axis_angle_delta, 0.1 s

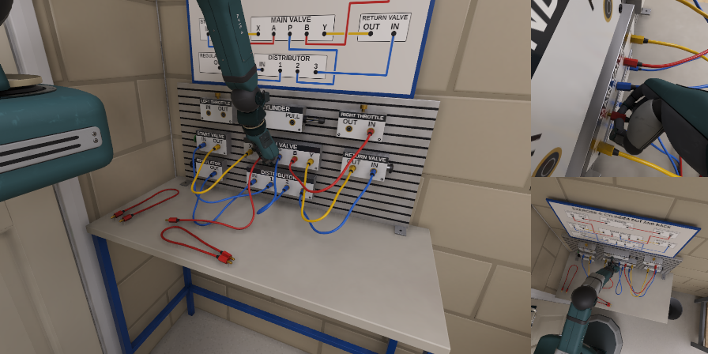R 685 16 169, 53 56 -64, 2 -76 -65, 0, tips 16 38 105, 18 60 110, 7 45 62. Camera -60 -391 466, 81 42 -39, 47 -88 2

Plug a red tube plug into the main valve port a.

position: -0.1 0.1 0.2; rotation: -0.32 0.02 0.95 1.2; thumb: 0.2 0.1 -0.2; index: 0.1 -0.4 -0.5; middle: 0.0 -0.1 0.6
